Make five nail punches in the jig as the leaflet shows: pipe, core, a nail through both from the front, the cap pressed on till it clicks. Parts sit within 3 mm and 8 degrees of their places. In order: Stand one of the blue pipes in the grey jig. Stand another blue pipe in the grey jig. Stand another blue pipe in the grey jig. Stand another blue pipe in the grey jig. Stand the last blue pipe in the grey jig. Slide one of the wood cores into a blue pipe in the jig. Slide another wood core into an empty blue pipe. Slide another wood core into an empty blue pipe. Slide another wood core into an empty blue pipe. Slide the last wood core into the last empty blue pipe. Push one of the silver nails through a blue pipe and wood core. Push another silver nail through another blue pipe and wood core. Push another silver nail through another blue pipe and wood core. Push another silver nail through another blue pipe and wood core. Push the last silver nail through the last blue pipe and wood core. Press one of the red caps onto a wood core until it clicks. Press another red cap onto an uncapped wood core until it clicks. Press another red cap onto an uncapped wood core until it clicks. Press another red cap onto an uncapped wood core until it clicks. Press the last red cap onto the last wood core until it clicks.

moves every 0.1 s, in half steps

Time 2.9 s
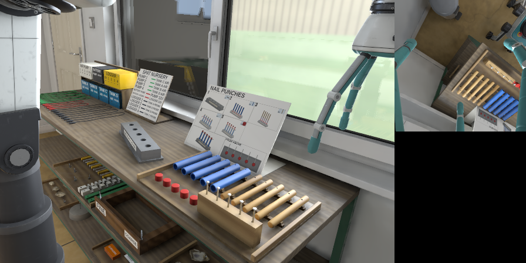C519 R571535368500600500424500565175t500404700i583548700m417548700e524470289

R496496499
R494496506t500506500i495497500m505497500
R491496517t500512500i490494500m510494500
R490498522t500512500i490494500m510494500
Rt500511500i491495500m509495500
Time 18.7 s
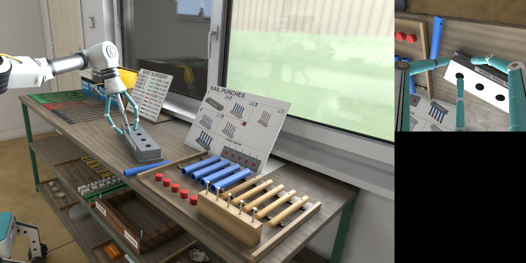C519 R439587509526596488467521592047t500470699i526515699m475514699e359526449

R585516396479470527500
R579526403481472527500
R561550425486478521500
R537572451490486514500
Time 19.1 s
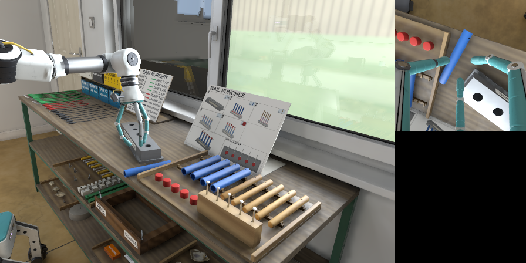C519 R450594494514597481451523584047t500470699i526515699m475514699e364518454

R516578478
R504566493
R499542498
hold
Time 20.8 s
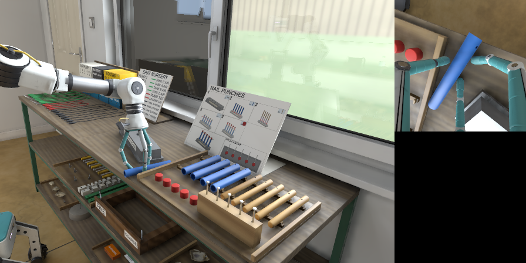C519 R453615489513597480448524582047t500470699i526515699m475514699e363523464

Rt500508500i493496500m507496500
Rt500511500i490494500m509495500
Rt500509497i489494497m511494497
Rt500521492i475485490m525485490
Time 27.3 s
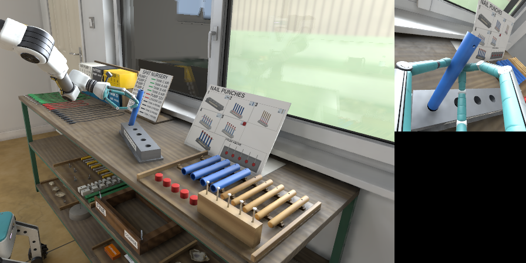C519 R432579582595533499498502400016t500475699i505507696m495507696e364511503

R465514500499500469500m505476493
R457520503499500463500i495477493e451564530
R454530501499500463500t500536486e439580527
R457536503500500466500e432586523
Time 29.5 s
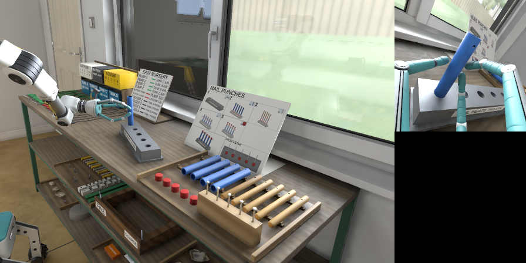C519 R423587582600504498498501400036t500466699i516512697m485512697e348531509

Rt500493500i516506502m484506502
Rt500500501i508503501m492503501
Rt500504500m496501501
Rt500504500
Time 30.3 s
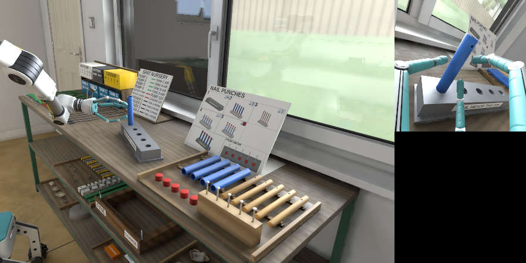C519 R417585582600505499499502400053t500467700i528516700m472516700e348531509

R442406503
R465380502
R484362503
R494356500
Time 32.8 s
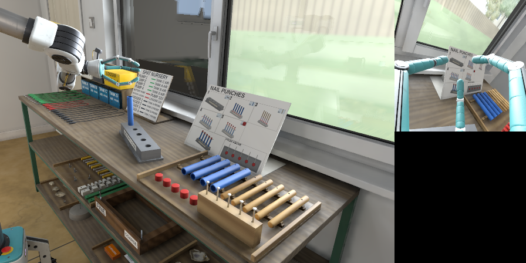C519 R438539568599504509509501400053t500467700i528516700m472516700e398509484

B529436523
B529436524
B528437523
B527440522
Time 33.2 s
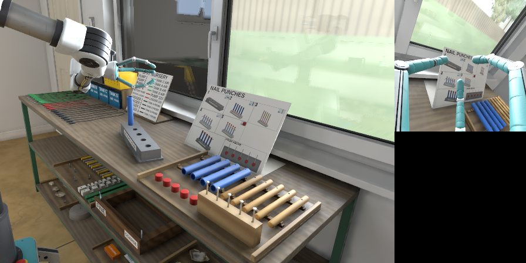C519 R456539560599504516516501401053t500467700i528516700m472516700e422509474

B525443521
B523448519
B520454517
R493498504500500500500 B517461514
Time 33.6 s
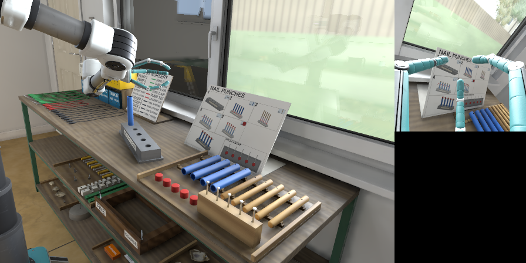C519 R470539555598504522522502402053t500467700i528516700m472516700e442509467

R493498504 B514468512
B511476509
B507485506
B503493502
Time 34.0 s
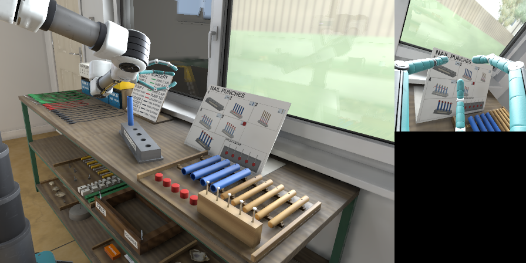C519 R477539553597505524524502403053t500467700i528516700m472516700e451509465

hold
hold
hold
hold
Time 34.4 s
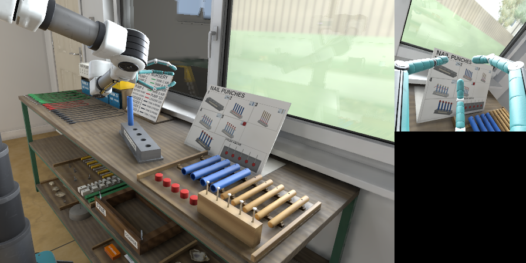C519 R476539554597504524524501403053t500467700i528516700m472516700e451509464

hold
hold
hold
hold
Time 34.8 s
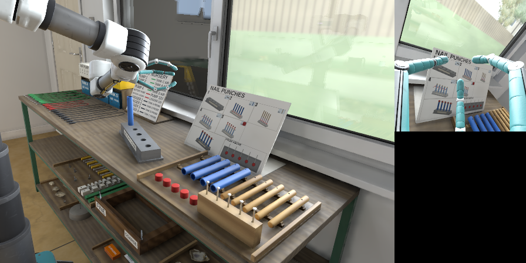C519 R476539553597504524524502403053t500467700i528516700m472516700e452509463

hold
R504502493506500506500t500503500i498499500m502499500
R509506483514502512500t500504499i494497499m505497499
R520510471523502520500t500513497i484491496m516491496
R524512463529504527500t500501500i500499500m500499500
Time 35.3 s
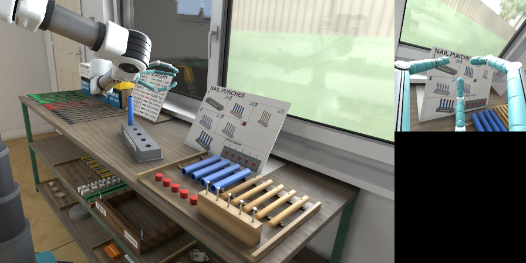C519 R478540551597509524523509403039t500473698i521513698m478513698e454510460

R531516459533506532500t500497501i505502501m496502501
R533518457533508534500
R534518454536508535500
R534518454536510535500
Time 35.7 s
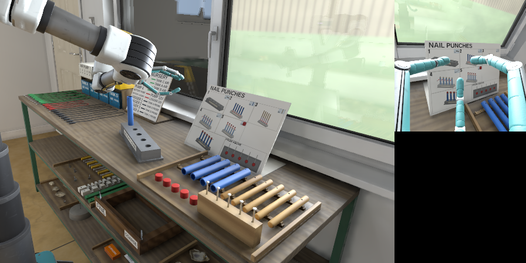C519 R483545544595522523516531406046t500470699i526514699m475514699e458513450

R534516454535512533500
R534518454533514534500
R534518454533516534500
R534518454533516534500
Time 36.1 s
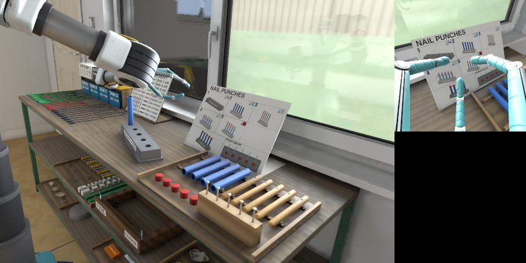C519 R489549536591536522501550414047t500470699i526514699m475515699e461516438

R535518456533518534500
R537518455533520534500
R537518455531522534500
R536520453531522532500
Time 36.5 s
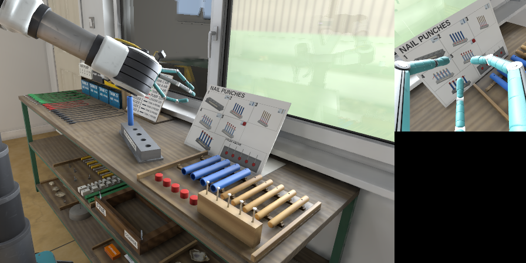C519 R495553529584550521481564425047t500470699i526514699m475515699e462518428

R536518453531524532500
R534520454529526533500
R537518455527526534500
R537520455526528532500
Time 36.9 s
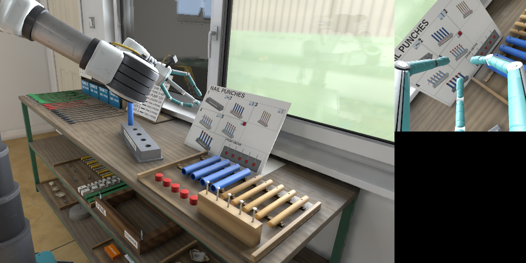C519 R500557522578560519461569439047t500470699i526514699m475515699e462520419

R537518455526528532500
R537520455526530532500
R537518455525532532500
R537520455523532533500
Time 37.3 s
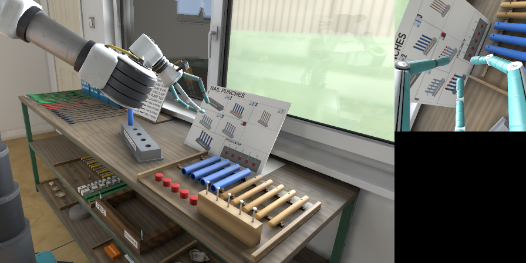C519 R507562513567572517438567460047t500470699i526514699m475515699e462521412

R537518455520534531500
R536520453520534531500
R537520455520536530500
R538520455518536530500
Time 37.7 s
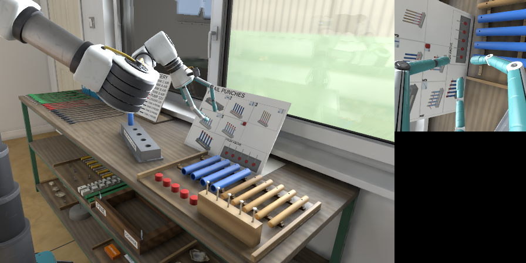C519 R513566506556582514421558481047t500470699i526514699m475515699e461522407

R538520455516538531500
R537518455515538529500
R537520455513540529500
R536520453513540529500
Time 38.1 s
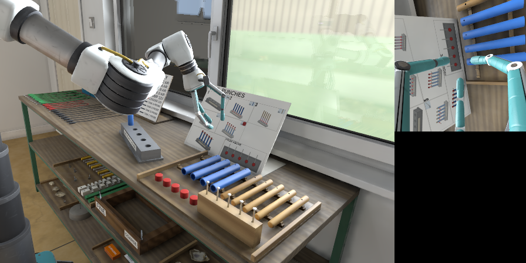C519 R519571498544589511410544504047t500470699i526514699m475515699e461522404

R538520455511540528500
R538520455511540528500
R538520455508542527500
R537522455506542527500
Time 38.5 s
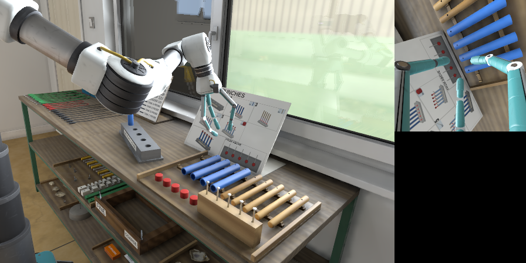C519 R524575490531595508408528528047t500470699i526514699m475515699e461521404

R537522455504542528500
R537522457504544526500
R539520457502544527500
R538522455499544525500
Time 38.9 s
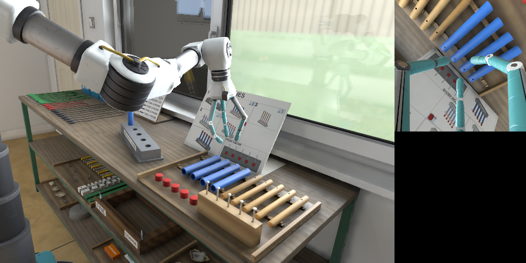C519 R530580483517598504414513550047t500470699i526514699m475515699e462520407

R538522455499544525500
R535532456497542524500
R529556464498534520500
R520582475498524513500
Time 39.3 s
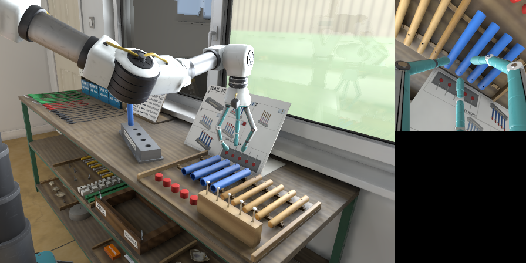C519 R536585476503600501428502569047t500470699i526514699m475515699e464518414

R509586487498514507500
R502574493
R497546497
hold
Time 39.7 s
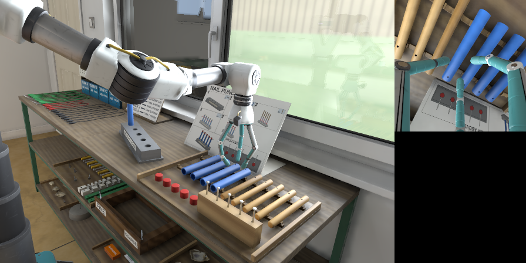C519 R537598474499600500432500573047t500470699i526514699m475515699e462520420

hold
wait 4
R498496499
hold
hold
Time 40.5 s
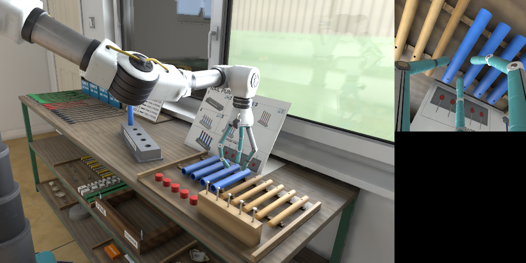C519 R537600474500600500432500573047t500470699i526514699m475515699e462520419

R496520501
R496542501
R494558502
R497554503
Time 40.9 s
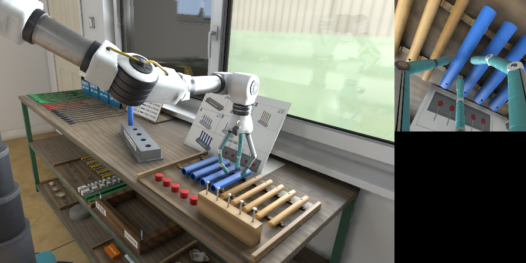C519 R537606474500600500432500573047t500470699i526514699m475515699e461521422

R496536501
hold
R496502501501498498500
hold
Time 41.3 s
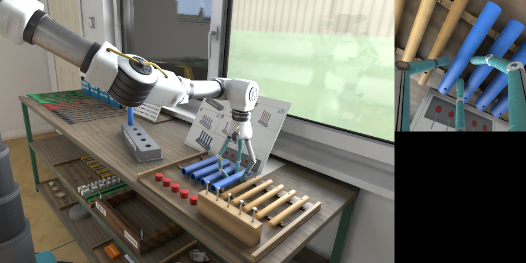C519 R537610474500600500432500573047t500470699i526514699m475515699e460522424

hold
R496498499500500500500
hold
hold
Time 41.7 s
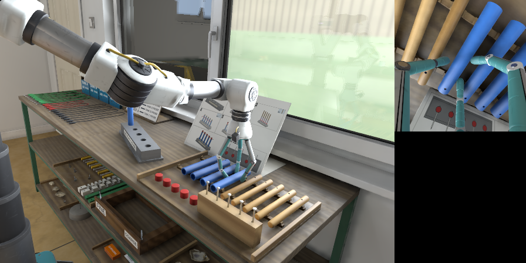C519 R537610474500600500431500573047t500470699i526514699m475515699e460523423

hold
Rt500505500i495498500m504498500
Rt500511500i490495500m509495500
Rt500505499i494497499m506497499
Rt500515495i481489493m519489493
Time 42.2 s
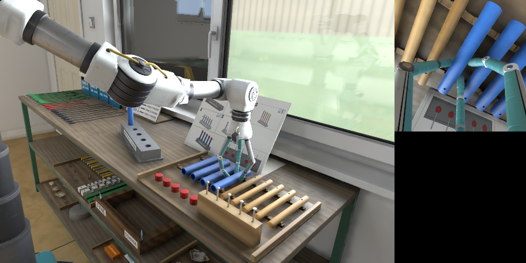C519 R537610474500600500432500573034t500476699i519512699m481512699e460523423

Rt500527489i467480484m533480484
Rt500536485i462475479m538475479
R494482502t500534486i471477483m529477483
R494458502t500537486i472476483m529476483
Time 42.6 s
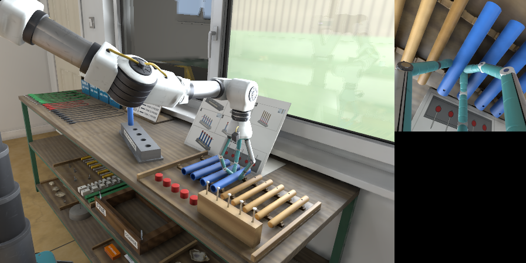C519 R537610474500600500432500573017t500478698i504511694m496511694e460523423

R481434512501502498500t500536486
R458418527504504493500m528475483
R431420548507504488500
R409432565507506483500
